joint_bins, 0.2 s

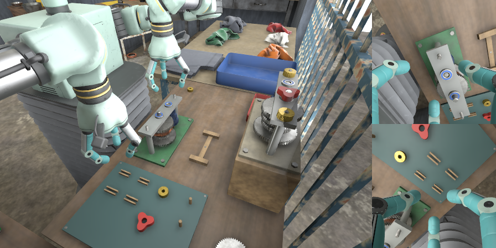R joints 112 57 -94 132 -110 114 29, 354 -250 152, 1 0 -100, -99 -15 -1, 44, tips 0 -30 146, 26 15 146, -26 15 146. L joints 100 19 -75 122 -116 126 69, 346 37 177, 0 1 -100, 99 12 0, 77, tips 0 47 146, 40 -24 146, -40 -23 146. Torso joints 260. Base. Camera 620 -465 494, -29 69 -66, 93 37 -2

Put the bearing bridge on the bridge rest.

128 128 128 128 128 128 130 79 128 128 128 128 128 128 128 128 128 128 108 122 112 126 122 120 139 128 128 128 128 128 128 128 128 128 128 128 128 128
